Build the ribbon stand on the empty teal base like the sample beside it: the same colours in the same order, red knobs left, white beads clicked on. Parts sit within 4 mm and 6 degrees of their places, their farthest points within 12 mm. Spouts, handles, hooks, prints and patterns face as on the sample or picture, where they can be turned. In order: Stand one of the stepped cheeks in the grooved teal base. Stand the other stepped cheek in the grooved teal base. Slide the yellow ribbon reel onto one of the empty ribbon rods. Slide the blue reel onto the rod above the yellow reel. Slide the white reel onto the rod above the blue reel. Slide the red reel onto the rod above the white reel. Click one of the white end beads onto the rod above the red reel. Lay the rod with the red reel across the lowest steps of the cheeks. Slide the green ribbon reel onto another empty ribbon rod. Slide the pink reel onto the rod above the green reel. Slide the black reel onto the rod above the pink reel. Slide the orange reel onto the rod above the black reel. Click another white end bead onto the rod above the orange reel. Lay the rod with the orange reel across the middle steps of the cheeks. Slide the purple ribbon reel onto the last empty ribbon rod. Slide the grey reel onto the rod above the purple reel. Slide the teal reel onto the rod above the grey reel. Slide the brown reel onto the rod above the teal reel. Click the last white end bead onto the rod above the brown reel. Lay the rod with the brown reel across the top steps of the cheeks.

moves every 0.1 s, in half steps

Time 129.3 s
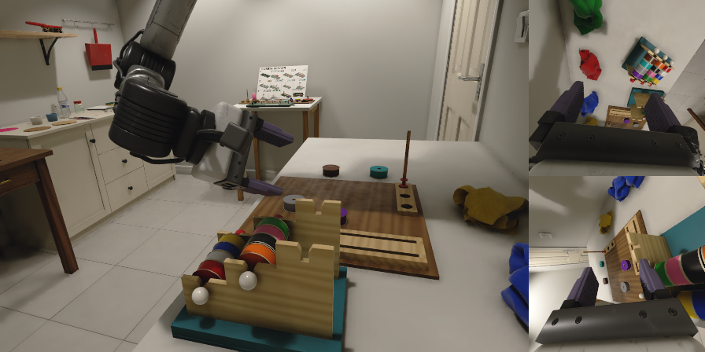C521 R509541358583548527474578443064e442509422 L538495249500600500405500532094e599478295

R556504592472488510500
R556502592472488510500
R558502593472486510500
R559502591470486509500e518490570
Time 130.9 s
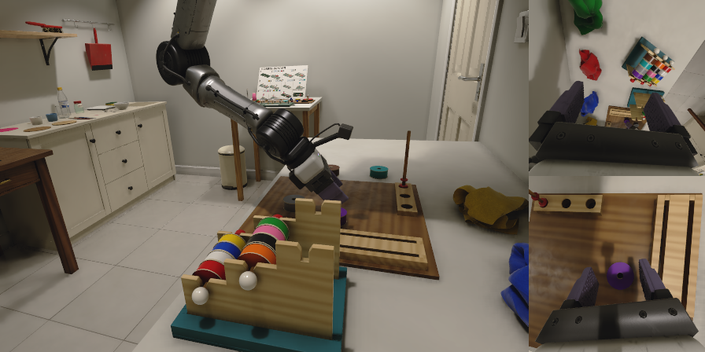C521 R538576405564577496494501400064e454505456 L538495249500600500405500532094e599479295

hold
R500498500500500500500
hold
hold
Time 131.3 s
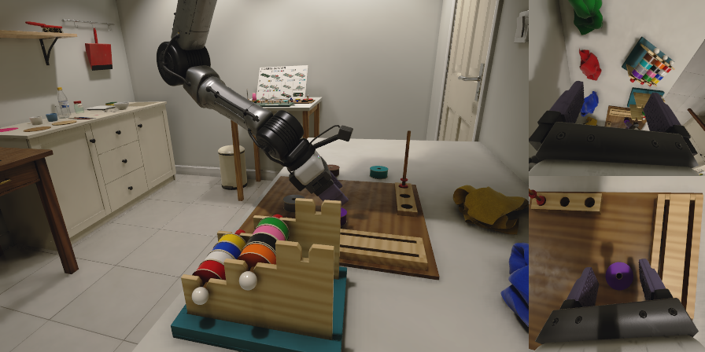C521 R538576405564577496494500400064e454505456 L538495249500600500405500532094e599479295

hold
R500510500
R501522503
R502536501
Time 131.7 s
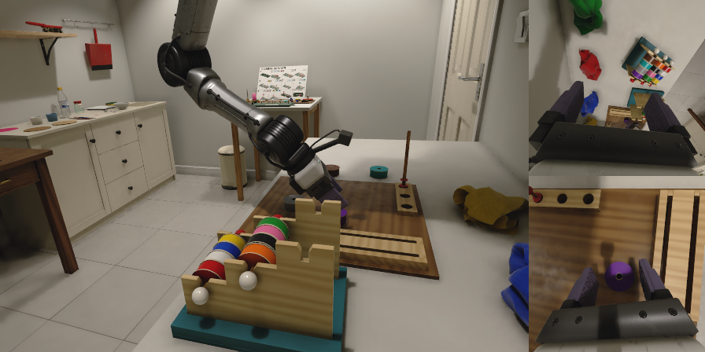C521 R538579405564577496494500400064e454505455 L538495249500600500405500532094e599479295

R500544500500500500492
R500538500
R500524500
R500512500
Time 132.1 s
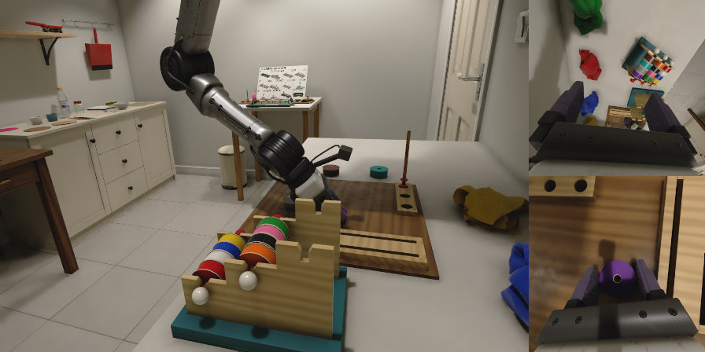C521 R538586405564577496494500400056e456508453 L538495249500600500405500532094e599479295

hold
hold
R499500502500500500492
hold
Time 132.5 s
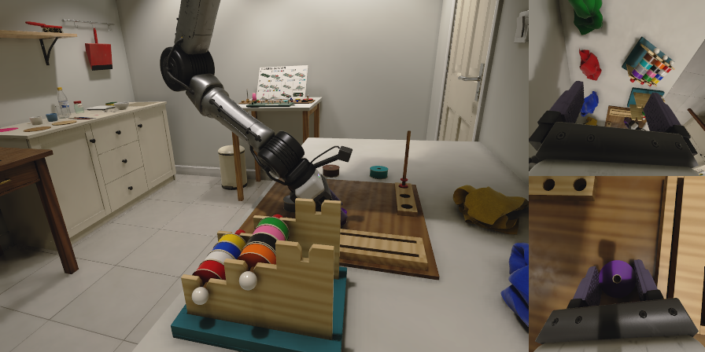C521 R538587405564576496494500400051e456508452 L538495249500600500405500532094e599479295

hold
hold
R500486500500500500497
R504470502500500500497
R514458512500498500497
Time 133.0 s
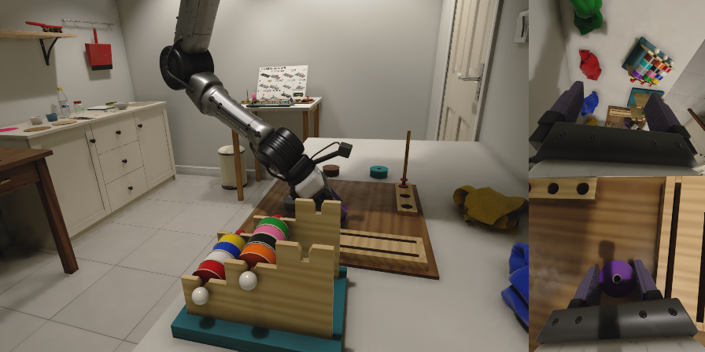C521 R538584405564577496494500400051e456507454 L538495249500600500405500532094e599479295

R528450524500494500500
R550444539500492500500
R565442549500490500500e531492536
R570442556500488500500
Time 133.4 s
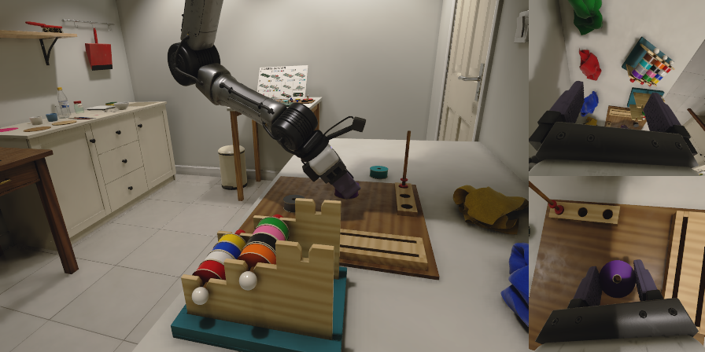C521 R546574411564577499498500400051e460505461 L538495249500600500405500532094e599479295

R568444556500488500500
R568444556500488500500
R570444556500488500500
R570444556500488500500
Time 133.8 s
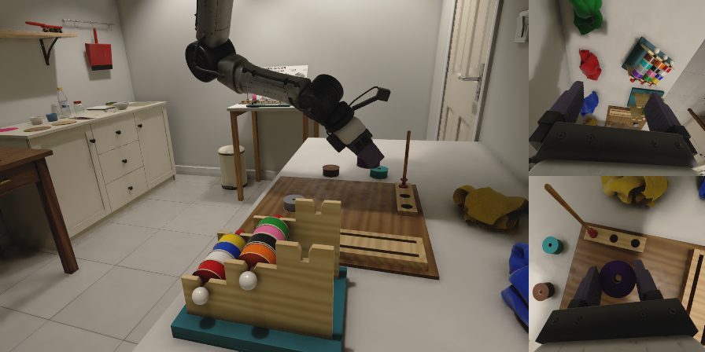C521 R563560425564577506509500400051e470502470 L538495249500600500405500532094e599479295

R568444556501488498500e549488532
R566444555501488498500e546486528
R562448550500488500500e546484528
R548460538500490500500
